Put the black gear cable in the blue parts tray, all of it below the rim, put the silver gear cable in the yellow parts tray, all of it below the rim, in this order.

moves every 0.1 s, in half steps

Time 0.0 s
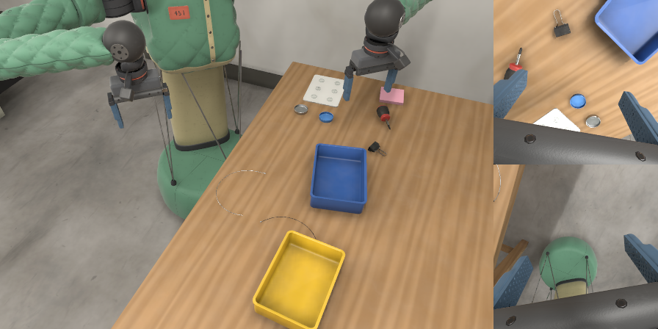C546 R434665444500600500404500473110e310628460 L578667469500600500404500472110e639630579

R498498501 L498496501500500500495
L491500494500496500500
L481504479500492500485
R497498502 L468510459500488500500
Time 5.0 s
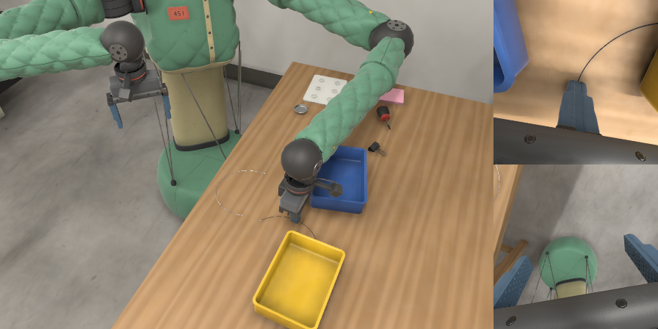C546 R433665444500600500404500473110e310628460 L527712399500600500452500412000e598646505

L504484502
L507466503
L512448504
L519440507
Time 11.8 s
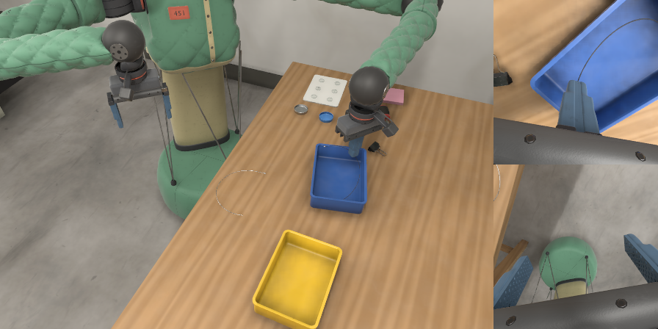C546 R434665444500600500404500473110e310628460 L568695439500600500409500458000e630639550

L502562503
L499552503e495522492
L499540503e494512487
L498528501e494512487
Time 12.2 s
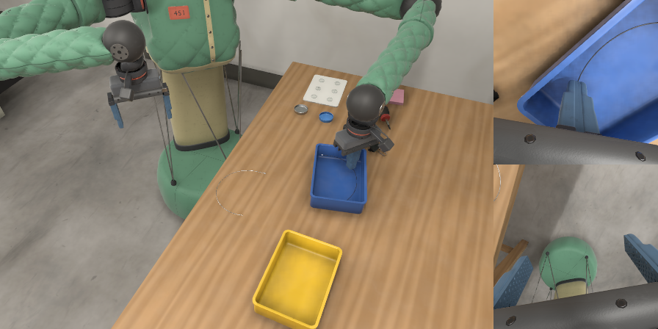C546 R434665444500600500404500473110e310628460 L569707440500600500409500458000e630643550

L498522501
L498508501
hold
hold
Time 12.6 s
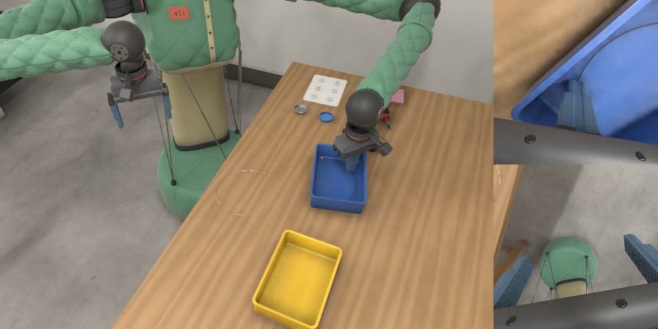C546 R434665444500600500404500473110e310628460 L569709440500600500409500458000e630644550

hold
L500496500500500500514
hold
hold
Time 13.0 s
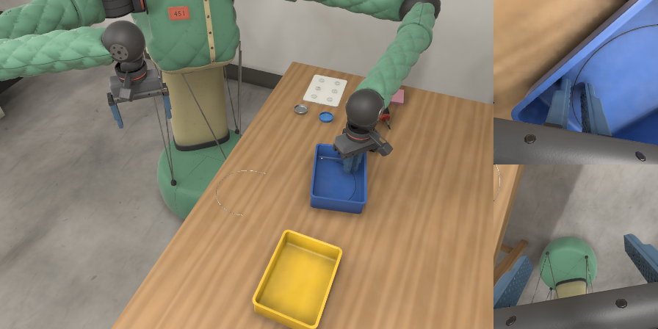C546 R434665444500600500404500473110e310628460 L569709439500600500409500458014e630644550

hold
R506500501500504500494 L499488503
R517506501500514500500 L499472503
R533516500500524500481 L498450501
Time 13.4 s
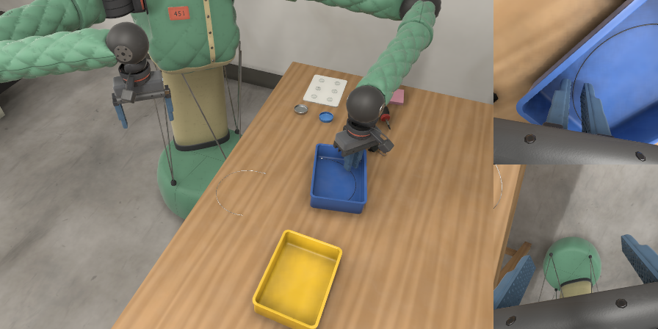C546 R436666443500600501402500480094e312629459 L569706439500600500409500458014e630644550

R547522498500534500500 L498432501
R560528497499546498483 L499422503
R570534497499554498500e569508460 L499420503e496472486
R577538497500558500484 L498428501e496470486
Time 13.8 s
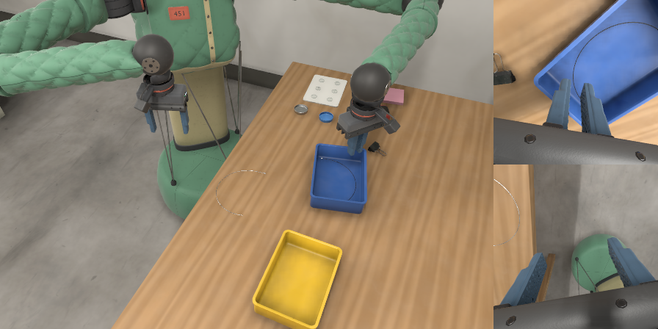C546 R451673442500600501401500516064e323630452 L569689439500600500409500458014e631638550

R579538496500558500500 L499446503
R577538497499558498483 L499468503
R576536496497558499500 L498482501
R574542497499558498488
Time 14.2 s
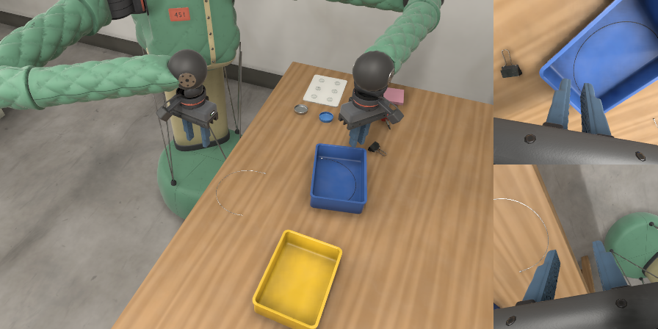C546 R466681441499600500415499552040e340633444 L569684439500600500409500458014e630635550

R577548497499558498500e580524472 Le497506488
R570554497499554498500
R560556497499548498500
R547552498499538498500
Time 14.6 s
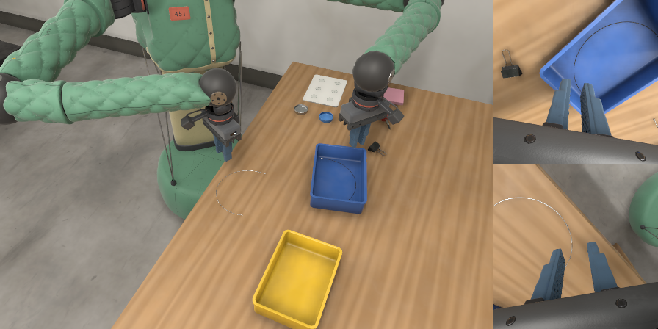C546 R483695440500600500445500584028e355639439 L569684439500600500409500458014e630635550

R532538498499526498500
R519522500499516498497
R507506500
hold
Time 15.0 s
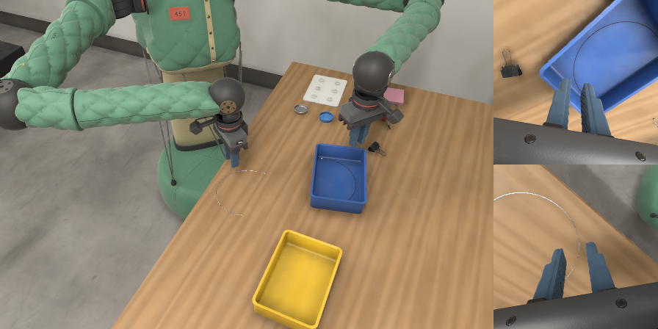C546 R487699440500600500454500589025e360642438 L569684439500600500409500458014e630635550

L497496502
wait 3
L498496501
hold
R495496503
hold
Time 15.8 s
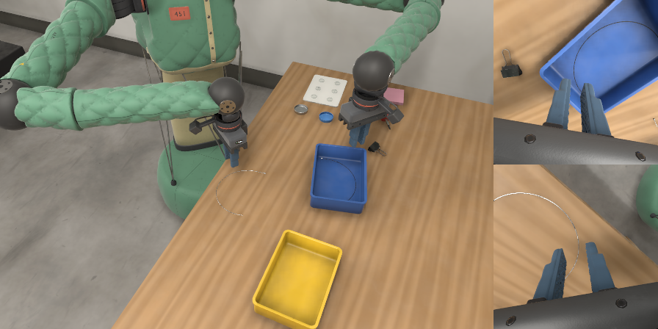C546 R486699440500600500454500589025e360642438 L569684439500600500409500458014e630635550

R497496502
hold
hold
R498510501500498500500
R496526501
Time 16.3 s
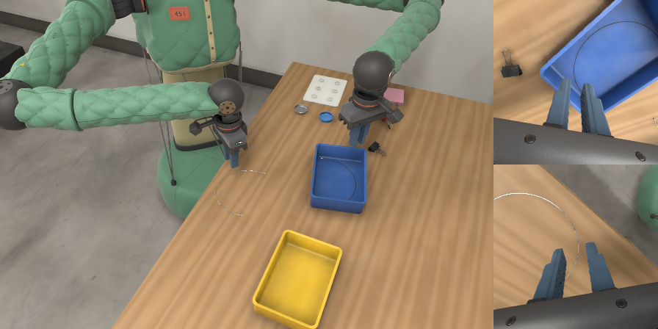C546 R486701440500600500453500588025e360643438 L569684440500600500409500458014e630635550

R494538502500496500500
R496542501500496500500
R496538501500496500500
R496528501
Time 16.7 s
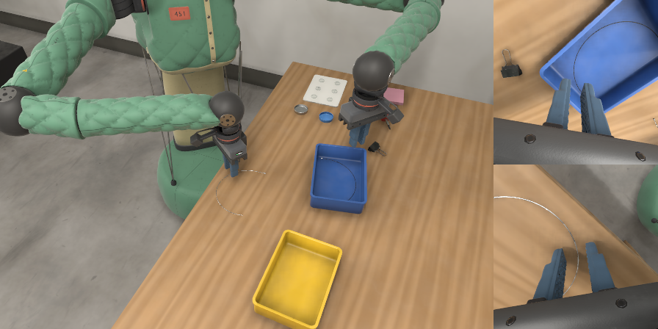C546 R486710440500600500451500587025e360647439 L569684439500600500409500458014e630635550

R496518501
R498510501
hold
hold
R498500501500498500495
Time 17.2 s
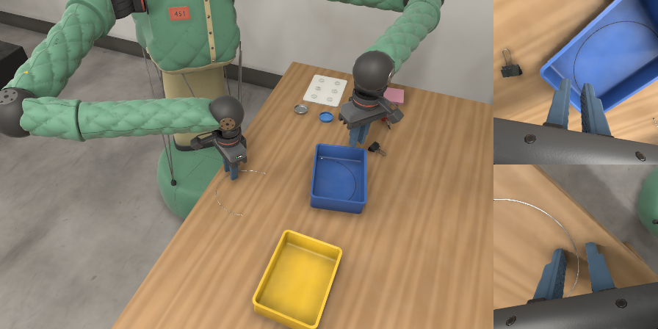C546 R485712440500600500451500587025e359649439 L569684440500600500409500458014e630635550

hold
hold
R498500504500500500495
hold
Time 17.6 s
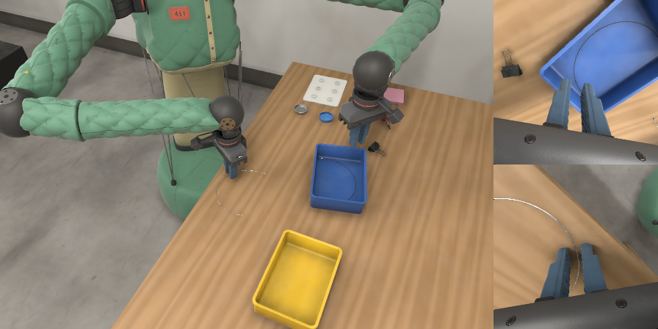C546 R485712440500600500450500587015e360649439 L569684440500600500409500458014e630635550

R498500504500500500495
hold
R498500501500500500497
hold
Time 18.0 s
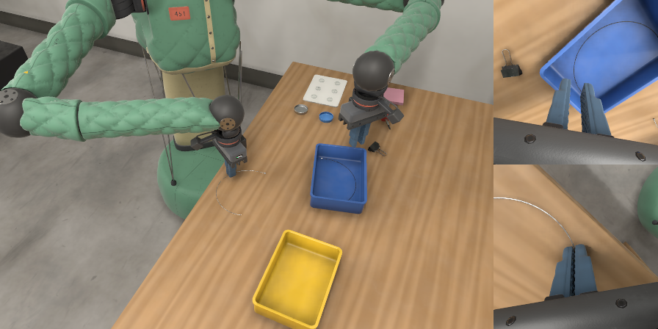C546 R485712440500600500450500587002e360649439 L569684440500600500409500458014e630635550

R498500501500500500497
hold
hold
R498490501
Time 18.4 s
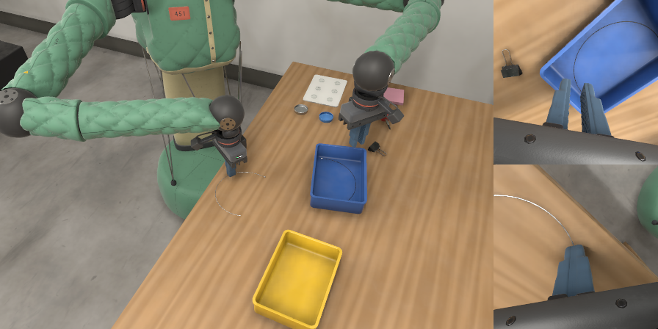C546 R485712440500600500450500587000e360649439 L569684439500600500409500458014e630635550

R498474501
R498452501
R497436502e505468497 L497496502
R497422502
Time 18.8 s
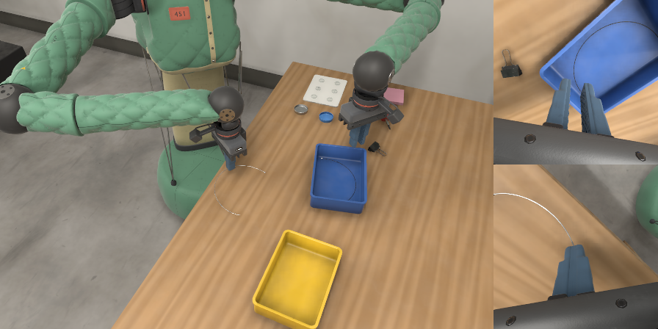C546 R485703440500600500450500587000e359644438 L569684439500600500409500458014e630635550

R498410501
R498416501
R498424501
R498442501
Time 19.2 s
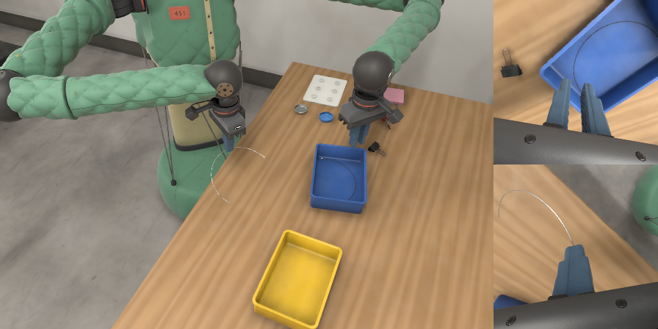C546 R485686440500600500450500587000e359635438 L569684439500600500409500458014e630635550

R498458501
R497474502
hold
hold
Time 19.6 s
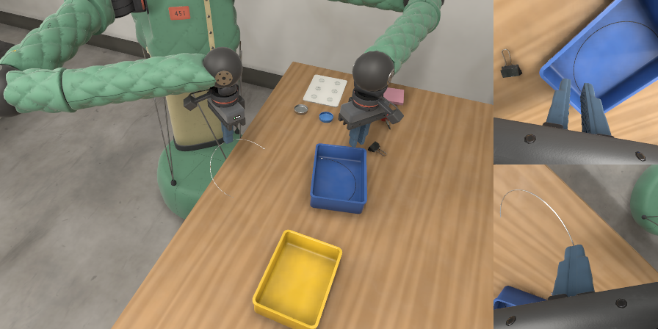C546 R485680440500600500450500587000e360632438 L569684439500600500409500458014e630635550

hold
R498496501
hold
hold
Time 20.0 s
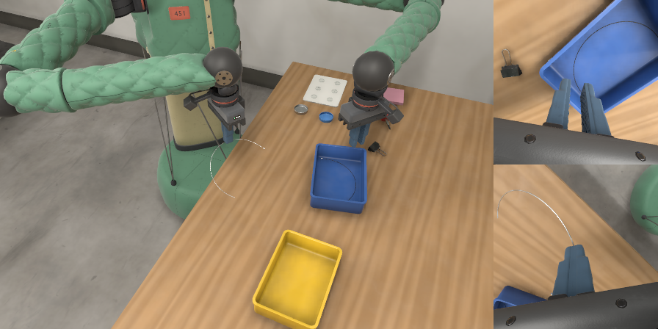C546 R485680440500600500450500587000e360632438 L569684439500600500409500458014e630635550

hold
hold
hold
R502488492
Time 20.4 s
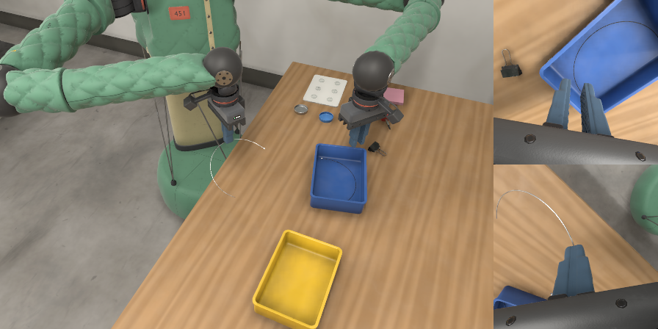C546 R485680440500600500450500587000e360632438 L569684439500600500409500458014e630635550

R508474483
R513462472
R517456465
R521446455e533472495
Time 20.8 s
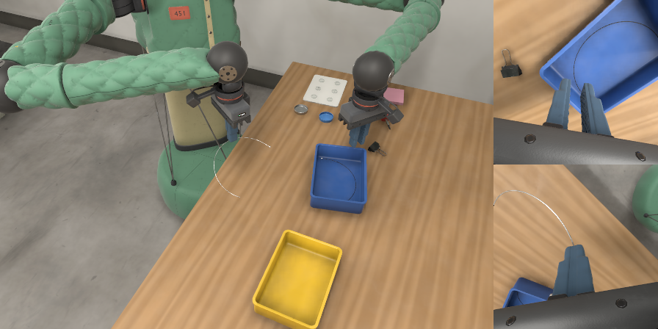C546 R489672433500600500450500587000e363629438 L569684439500600500409500458014e630635550

R526438445
R533438430
R542446418499498498500
R547464407
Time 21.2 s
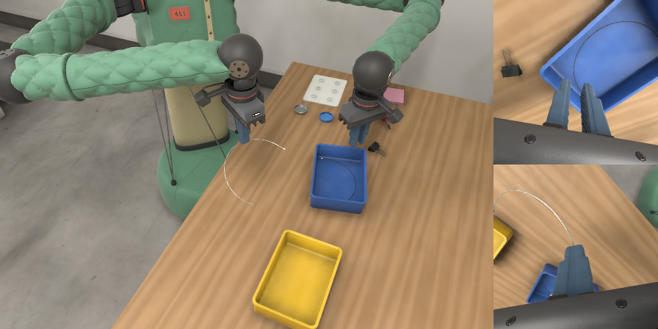C546 R498660416500600500449500586000e372622437 L569684440500600500409500458014e630635550

R549484403
R550494401
R550496401
R547498404497498499500
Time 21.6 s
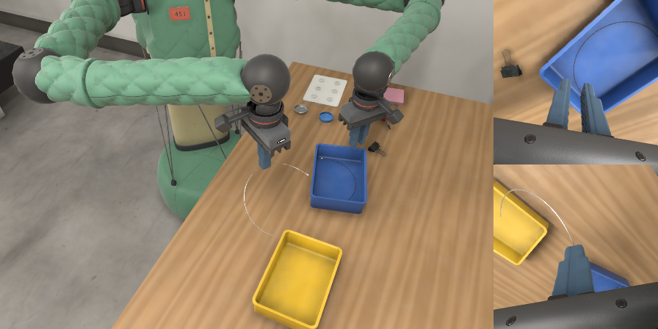C546 R509659394500600501449499586000e388621436 L569684439500600500409500458014e630635550

R547498407
R540498419
R534498428
R527498439
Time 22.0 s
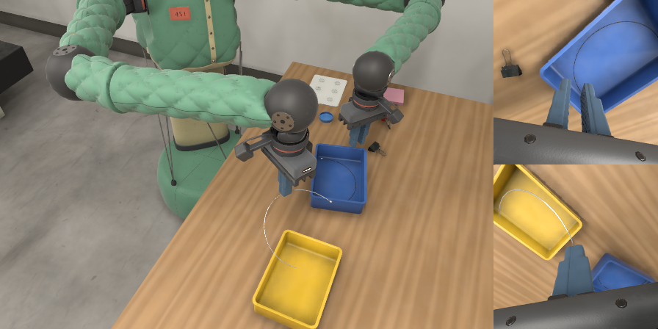C546 R518659377500600501449499586000e405620437 L569684439500600500409500458014e630635550

R521498452
R516498466
R511498476
hold
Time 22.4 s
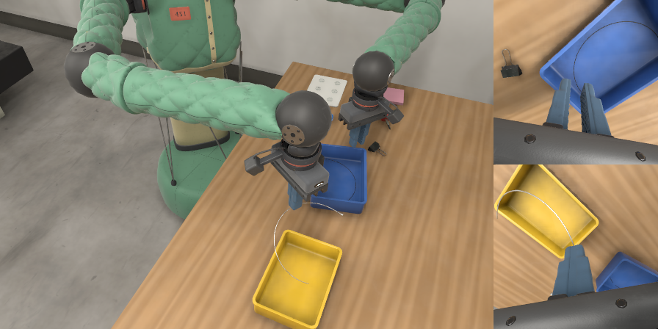C546 R522659370500600500449500586000e414619438 L569684439500600500409500458014e630635550

R499498498500498500500
hold
hold
R498496504
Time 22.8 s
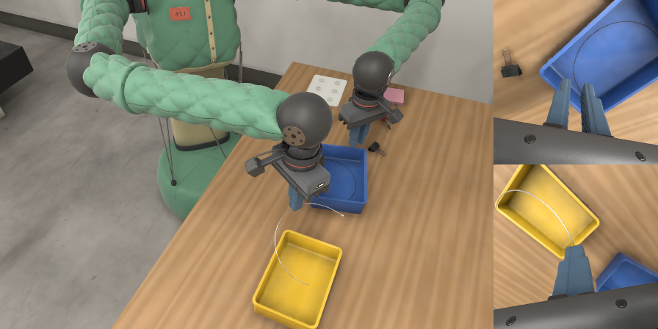C546 R522659369500600500448500585000e415619438 L569684439500600500409500458014e630635550

hold
hold
R499496503
hold
R498496504
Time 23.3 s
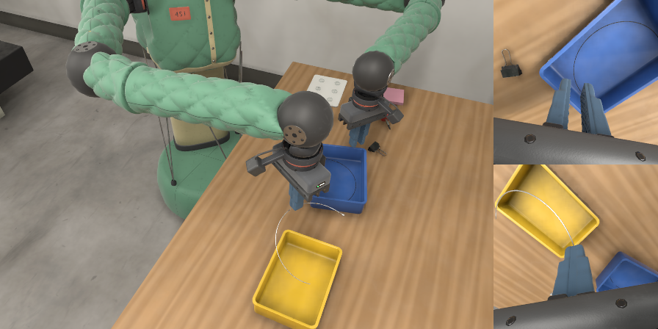C546 R522659370500600500448500585000e415619438 L569684439500600500409500458014e630635550

hold
hold
hold
hold
R498512501
